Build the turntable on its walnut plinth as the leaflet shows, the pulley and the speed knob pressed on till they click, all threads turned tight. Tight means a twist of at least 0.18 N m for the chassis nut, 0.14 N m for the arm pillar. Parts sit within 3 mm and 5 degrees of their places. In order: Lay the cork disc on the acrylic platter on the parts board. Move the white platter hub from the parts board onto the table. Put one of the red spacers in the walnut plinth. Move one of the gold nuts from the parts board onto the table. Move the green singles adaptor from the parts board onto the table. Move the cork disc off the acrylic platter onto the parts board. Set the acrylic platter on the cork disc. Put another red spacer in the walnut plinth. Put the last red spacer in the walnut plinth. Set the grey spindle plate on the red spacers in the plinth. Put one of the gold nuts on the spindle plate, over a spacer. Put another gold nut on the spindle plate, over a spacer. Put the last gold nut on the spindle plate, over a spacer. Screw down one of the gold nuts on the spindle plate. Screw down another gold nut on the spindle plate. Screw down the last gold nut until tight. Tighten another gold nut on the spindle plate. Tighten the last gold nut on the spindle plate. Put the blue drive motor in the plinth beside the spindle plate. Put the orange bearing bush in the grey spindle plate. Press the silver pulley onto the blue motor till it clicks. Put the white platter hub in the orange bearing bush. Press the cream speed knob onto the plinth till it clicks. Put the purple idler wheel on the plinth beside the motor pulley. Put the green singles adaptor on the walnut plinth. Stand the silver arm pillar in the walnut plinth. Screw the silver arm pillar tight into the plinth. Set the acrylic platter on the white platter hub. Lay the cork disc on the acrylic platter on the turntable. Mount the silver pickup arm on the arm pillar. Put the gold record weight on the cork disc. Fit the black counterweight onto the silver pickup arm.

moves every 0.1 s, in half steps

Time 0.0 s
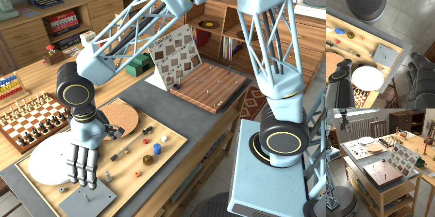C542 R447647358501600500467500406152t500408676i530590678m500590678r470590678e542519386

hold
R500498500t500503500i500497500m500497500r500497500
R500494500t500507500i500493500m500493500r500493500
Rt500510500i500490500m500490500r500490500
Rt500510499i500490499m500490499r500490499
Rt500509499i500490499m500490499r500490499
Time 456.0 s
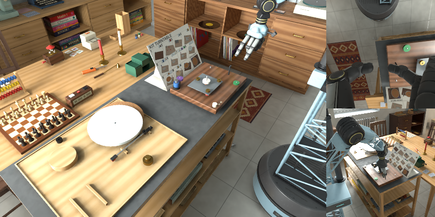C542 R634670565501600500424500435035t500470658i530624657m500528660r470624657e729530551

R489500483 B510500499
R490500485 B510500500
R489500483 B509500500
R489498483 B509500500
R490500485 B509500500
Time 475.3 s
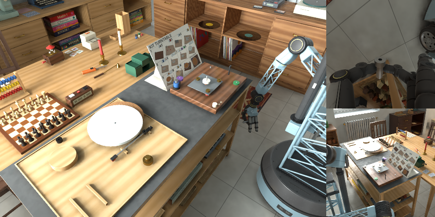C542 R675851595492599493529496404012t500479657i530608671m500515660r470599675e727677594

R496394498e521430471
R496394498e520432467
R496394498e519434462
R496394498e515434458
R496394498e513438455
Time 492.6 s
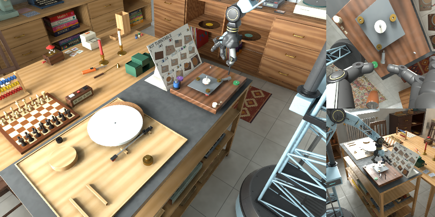C542 R589672541499600499476501597032t500471658i530625657m500526660r470625657e659528487

R520500520 B487500500
R520500520 B486500500
R520500520 B485500500
R522500521 B485500500
R523500523 B485500500
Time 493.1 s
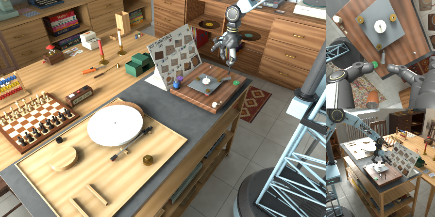C542 R589672542499600499476501597032t500471658i530625657m500526660r470625657e656528484

R523498523 B484500500
R522498521 B484500500
R522498521 B484500500
R524500524 B483500500
R524500524 B483500500
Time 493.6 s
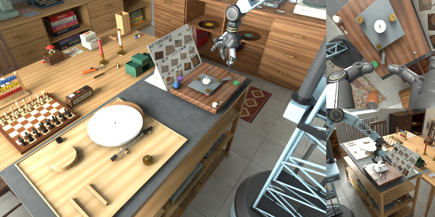C542 R589672542499600499476501597032t500471658i530625657m500526660r470625657e653529480

R523500523 B483500500
R525500526 B483500500
R525500526 B483500500
R526498523 B482500500
R526498523 B482500500
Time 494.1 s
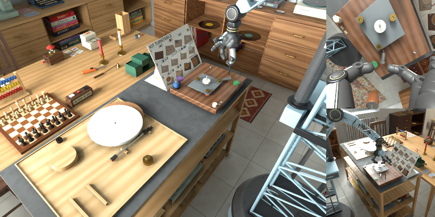C542 R589672542499600499476501597032t500471658i530625657m500526660r470625657e650529477

R524498524 B482500500
R525500526 B482500500
R525500526 B482500500
R527500525 B482500500
R528500526 B482500500
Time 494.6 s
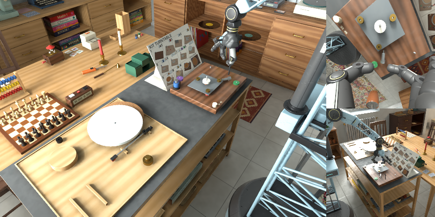C542 R589672542499600499477501597032t500471658i530625657m500526660r470625657e647530473

R525500526 B482500500
R524498524 B482500500
R525498526 B482500500
R525498526 B482500500
R525500526 B482500500
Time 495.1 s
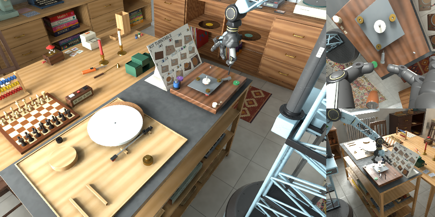C542 R589672542499600499476501597032t500471658i530625657m500526660r470625657e643531469

R527500525 B482500500
R526500523 B482500500
R526500523 B482500500
R524500524 B483500500
R524500524 B483500500
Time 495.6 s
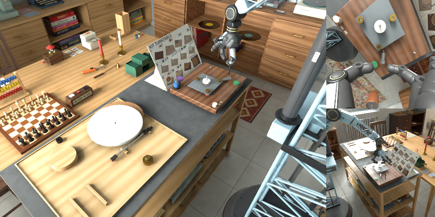C542 R589672542499600499476501597032t500471658i530625657m500526660r470625657e640532466

R524500524 B483500500
R526498523 B483500500
R523498523 B483500500
R523500523 B484500500
R523500523 B484500500
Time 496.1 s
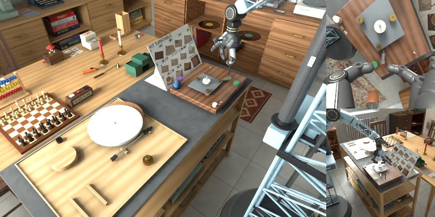C542 R589672541499600499476501597032t500471658i530625657m500526660r470625657e636533462

R523500523 B484500500
R522500521 B484500500
R520500520 B485500500
R523498520 B486500500
R520498520 B486500500
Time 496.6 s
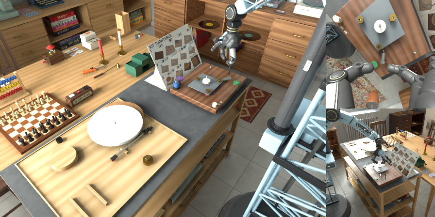C542 R589672542499600499476501597032t500471658i530625657m500526660r470625657e633535459

R519498518 B486500500
R519500518 B486500500
R520500520 B487500500
R519500518 B488500500
R515500516 B488500501
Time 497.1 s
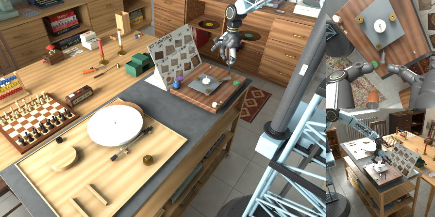C542 R589672541499600499477501597032t500471658i530625657m500526660r470625657e631536457

R514500514 B489500501
R513500513 B490500502
R514498514 B491500502
R514500514 B491500501
R514498514 B490500499
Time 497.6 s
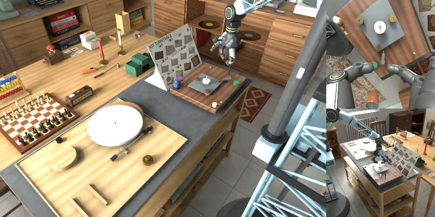C542 R588672541499600499476501597032t500471658i530625657m500526660r470625657e628538455

R517500512 B490500499
R517498512e500502503 B490500499
R514500512 B491500499
R511500511 B492500499
R510500510 B493500500
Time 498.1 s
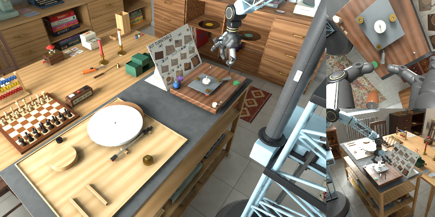C542 R589672541499600499476501597032t500471658i530625657m500526660r470625657e626539453

R509500508 B494500500
R507500505 B495500500
R508500507 B495500500
R508500507 B495500500
R505498503 B496500500
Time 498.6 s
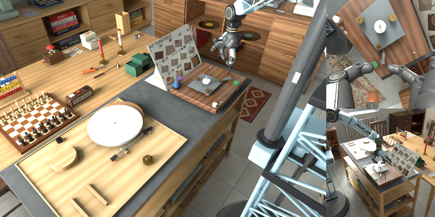C542 R588672541499600499476501597032t500471658i530625657m500526660r470625657e624540452

R502498503 B497500500
R504498505
R504500502 B498500500
hold
R502500499
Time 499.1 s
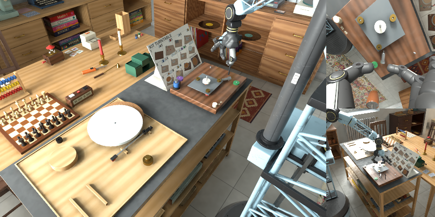C542 R588672541499600499476501597032t500471658i530625657m500526660r470625657e624540451

R504498502
R507500502 B500500501
R504498502500502500500 B500500502
R503500500 B500500503
R504500502 B500500504
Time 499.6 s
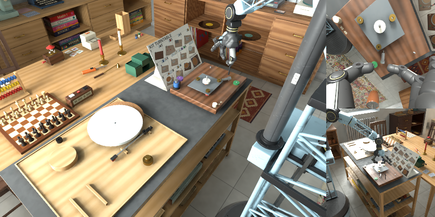C542 R588672541499600499477501597032t500471658i530625657m500526660r470625657e624540451

R506500501 B500500505
R508498501 B500500506
R512500503500502500500 B500500506
R515500503 B500500507
R518500504500504500500 B500500508
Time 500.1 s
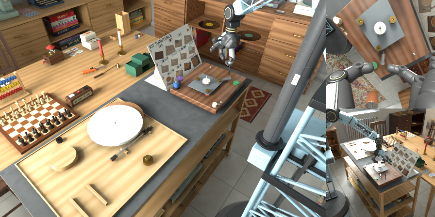C542 R587672541499600499475501597032t500471658i530625657m500526660r470625657e623540451

R518498504 B500500509
R521498504500504500500 B500500510
R524500504 B500500511
R525500506500504500500 B500500511
R526500507500504500500 B500500512
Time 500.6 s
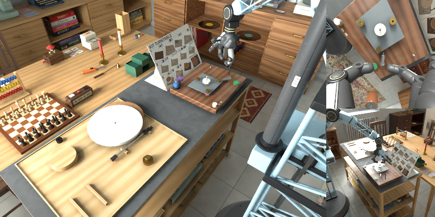C542 R586672541499600499475501597032t500471658i530625657m500526660r470625657e622540451

R531498507500504500500 B500500513
R532500508500504500500 B500500514
R535500508500506500500 B500500514
R535500508500506500500 B500500515
R537498509500506500500 B500500516
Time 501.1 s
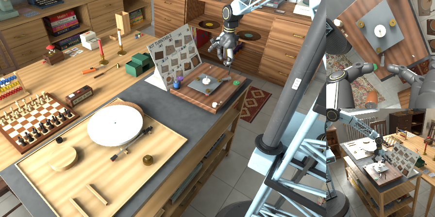C542 R584672540499600499475501597032t500471658i530625657m500526660r470625657e620539451

R540498509500506500500 B500500517
R543500509500506500500 B500500517
R544500511500506500500 B500500518
R547500511500506500500 B500500519
R546500510500506500500 B501500521
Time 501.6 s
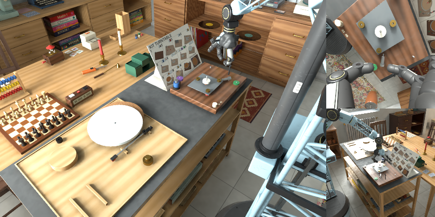C542 R584672540499600499474501597032t500471658i530625657m500526660r470625657e619539451

R544500511500508500500 B502500523
R544500511502508499500 B502500524
R548500513502508499500 B501500523
R554498514500508500500 B501500522
R559498517500508500500 B500500522
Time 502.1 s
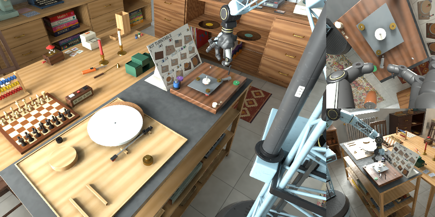C542 R582672540499600499473501596032t500471658i530625657m500526660r470625657e617538451

R562500517500508500500 B499500521
R562498515500510500500 B499500521
R564498516500510500500 B499501522
R562500517500510500500 B499501523
R560500514500510500500 B499501523
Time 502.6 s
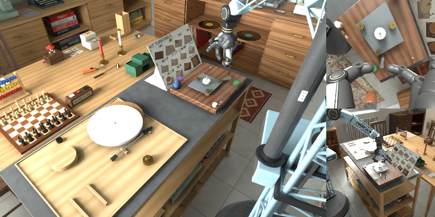C542 R582672540499600499474501596032t500471658i530625657m500526660r470625657e616538451

R560498514500508500500 B499501524
R562500515500508500500 B500501524
R564500516499510498500 B500501525
R564500516499510498500 B500501525
R564500516500510500500 B500501525
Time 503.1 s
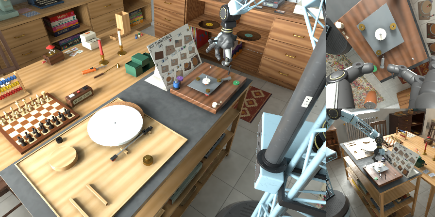C542 R582672539499600498473501596032t500471658i530625657m500526660r470625657e613537450

R566500516500510500500 B500501526
R568500518500510500500 B500501526
R566500516500510500500 B500501526
R568498518502510499500 B500501526
R568498518500510500500 B500501526
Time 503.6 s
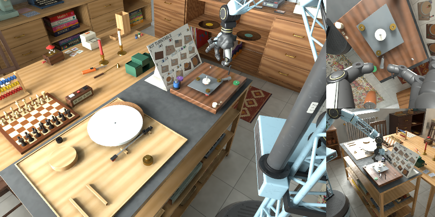C542 R581672540499600499473501596032t500471658i530625657m500526660r470625657e611537450

R569500517500510500500 B500501526
R570500518500510500500 B500501526
R570500518500512500500 B500501526
R568500518500512500500 B499501526
R568500518500510500500 B499501526
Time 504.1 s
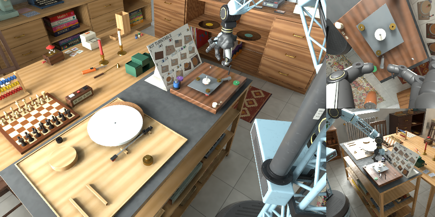C542 R582672540499600499473501596032t500471658i530625657m500526660r470625657e610536450

R568498518500510500500 B500501526
R566500516500510500500 B500501526
R569502517500510500500 B500501525
R569500517502510499500e518500504 B500501525
R568498518502510499500e517500505 B500501524
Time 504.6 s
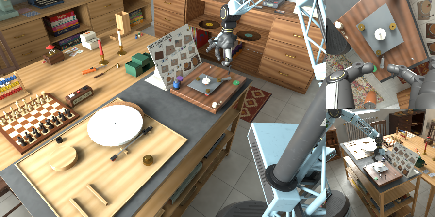C542 R582672540499600499473500596032t500471658i530625657m500526660r470625657e608536449

R565500518499510498500 B499501524
R568498518500510500500 B499501524
R566500516500510500500 B499501525
R561500516500510500500 B500501524
R561500516500510500500 B500500523
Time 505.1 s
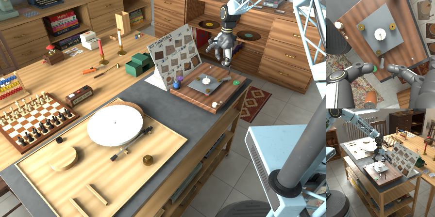C542 R581672540499600499473501596032t500471658i530625657m500526660r470625657e605536449

R564500516500510500500 B499500522
R566498516500510500500 B499500522
R564498516500508500500 B499500523
R558500515500508500500 B499500522
R557500514500508500500 B499500522
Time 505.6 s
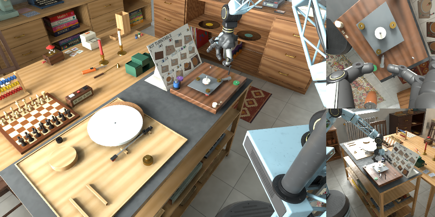C542 R583672540499600499474501596032t500471658i530625657m500526660r470625657e604536449

R557500514502508499500 B500500521
R555500515502508499500 B501500520
R555500515500508500500 B501500519
R555498515500508500500 B500500518
R554500514500508500500 B500500518
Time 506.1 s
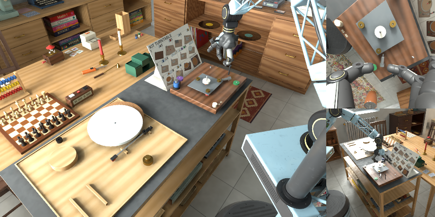C542 R584672540499600499474501596032t500471658i530625657m500526660r470625657e603536448

R548500513500508500500 B500500518
R545500513499508498500 B500500517
R547500511500508500500 B500500516
R546500510500506500500 B500500515
R544500511500506500500 B500500514
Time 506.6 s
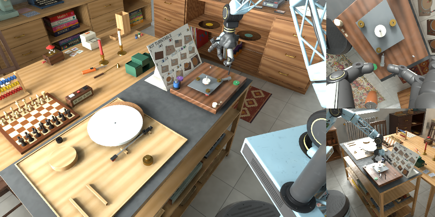C542 R585672540499600499474501597032t500471658i530625657m500526660r470625657e602536448

R540500512500506500500 B500500514
R537500509500506500500 B500500514
R536500507500506500500 B499500513
R535498508500506500500 B499500511
R535498508500506500500 B500500511
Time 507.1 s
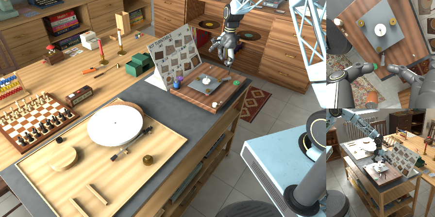C542 R586672541499600499475501597032t500471658i530625657m500526660r470625657e602536448

R532500508 B500500510
R529502508500504500500 B500500509
R528500506500504500500 B500500508
R525498506500504500500 B500500507
R522500505500504500500 B500500506
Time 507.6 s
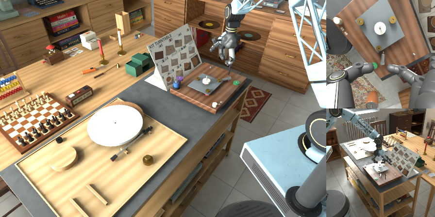C542 R587672541498600499476501597032t500471658i530625657m500526660r470625657e602536448

R519500505 B500500506
R517500505500502500500 B500500505
R515500503 B500500504
R514500502502502499500 B500500503
R511500501 B500500502
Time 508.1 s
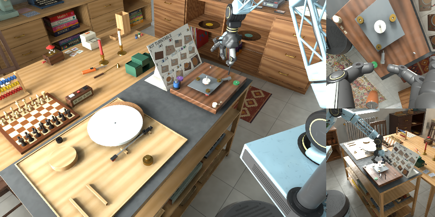C542 R589672541499600499476500597032t500471658i530625657m500526660r470625657e602536448

R507498502500502500500 B500500502
R508500504
R507500502
R506500501
hold
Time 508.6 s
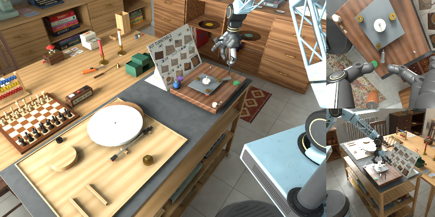C542 R590672542499600499477501597032t500471658i530625657m500526660r470625657e602536449

hold
R500500500500502500500
hold
hold
R506526508506500488500
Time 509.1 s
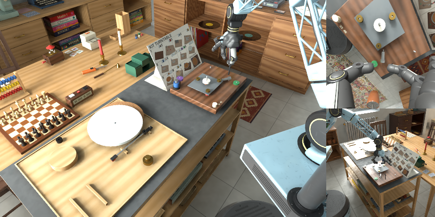C542 R590672542499600499477501597032t500471658i530625657m500526660r470625657e602536449

R511552514513502474500
R511568517515502468500
R512564516515502468500
R513564513513500472500
R510562510511500479500
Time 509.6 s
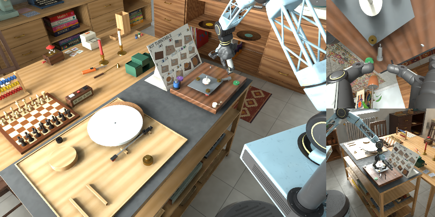C542 R594689546524596511478495597032t500471658i530625657m500526660r470625657e585546451

R508558507507500487500
R505554503505500493500
R501550502
R500546500
R502528499
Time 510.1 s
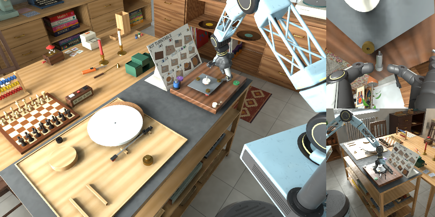C542 R594701547529595513478493597032t500471658i530625657m500526660r470625657e577555455

R502510499
hold
hold
hold
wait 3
R500498500
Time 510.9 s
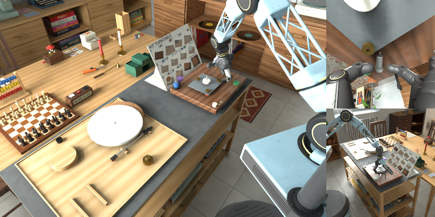C542 R595703547529595513478493597032t500471658i530625657m500526660r470625657e577556455

hold
hold
hold
R502518499
R500536497
R500540497
